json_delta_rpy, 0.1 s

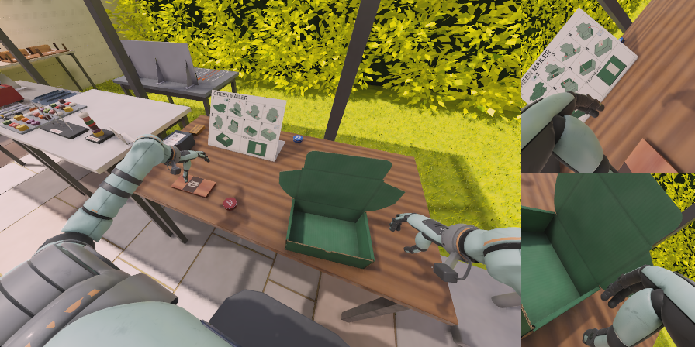R 421 -189 182, 5 3 -100, 87 50 5, 39, tips 13 14 104, 18 65 106, 4 65 105. L 422 475 154, 6 -1 -100, -100 7 -6, 81, tips 13 19 99, 18 -97 100, 4 -98 101. Base. Head 26 42. Camera 107 37 620, 61 32 -72, 43 -90 -3

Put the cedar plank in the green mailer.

{"left": {"position": {"x": 2.6, "y": 22.5, "z": -2.9}, "rotation": {"roll": 0.0, "pitch": 0.2, "yaw": 2.3}}}
